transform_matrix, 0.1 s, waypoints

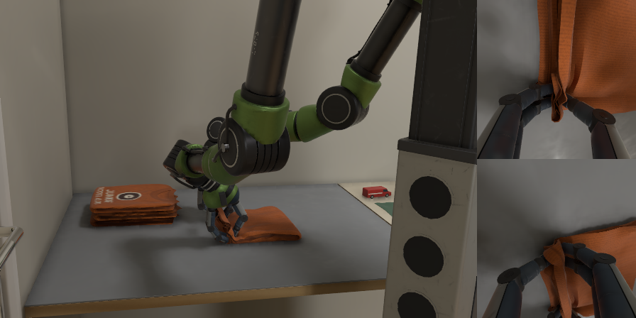R 562 -78 819, -18 -19 -96, -56 -79 26, 5, tips 0 -9 142, 12 13 145, -12 13 145. L 437 2 818, -6 -21 -98, -53 -82 21, 4, tips 0 9 142, 12 -12 145, -12 -11 144. Base. Camera -412 794 1307, 70 -67 -24, -69 -72 2
right matrix: 0.810 -0.559 -0.179 0.562 -0.586 -0.788 -0.192 -0.078 -0.034 0.260 -0.965 0.819; gripper: 0.005; thumb: 0.000 -0.009 0.142; index: 0.012 0.013 0.145; middle: -0.012 0.013 0.145
left matrix: 0.844 -0.533 -0.058 0.437 -0.532 -0.820 -0.210 0.002 0.065 0.208 -0.976 0.818; gripper: 0.004; thumb: 0.000 0.009 0.142; index: 0.012 -0.012 0.145; middle: -0.012 -0.011 0.144
base: 0.000 0.000 0.000

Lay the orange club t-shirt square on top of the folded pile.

right matrix: 0.810 -0.558 -0.181 0.562 -0.586 -0.787 -0.192 -0.079 -0.035 0.262 -0.965 0.842; gripper: 0.000; thumb: 0.000 0.007 0.134; index: 0.012 -0.003 0.139; middle: -0.012 0.000 0.139
left matrix: 0.844 -0.533 -0.060 0.437 -0.532 -0.820 -0.210 0.002 0.062 0.209 -0.976 0.841; gripper: 0.000; thumb: 0.000 -0.007 0.133; index: 0.012 0.003 0.138; middle: -0.012 0.004 0.139
